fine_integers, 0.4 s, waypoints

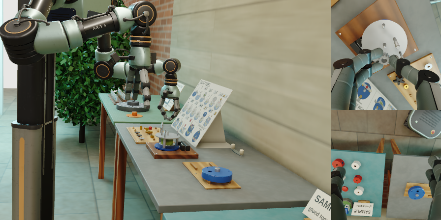R 384 -371 349, 3 0 -100, -50 87 -1, 126, tips 0 -75 146, 12 74 147, -12 74 147. L 380 313 173, 0 0 -100, -98 21 0, 8, tips 0 13 145, 12 -12 147, -12 -12 147. Base. Camera 617 -1448 519, -14 97 -18, 99 15 7
38367,-37064,34879,-8085,30093,-61,12610,0,-7494,14556,1152,7369,14672,-1151,7369,14671,37958,31344,17252,-19740,24432,91,761,0,1277,14525,1151,-1224,14679,-1152,-1163,14657,0,0,0

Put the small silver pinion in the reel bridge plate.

38373,-37077,34875,-8086,30092,-61,12610,0,-7487,14559,1151,7361,14675,-1152,7361,14675,37963,31379,16472,-19743,24433,85,0,0,660,14264,1152,-749,14467,-1152,-709,14477,-3,-3,6
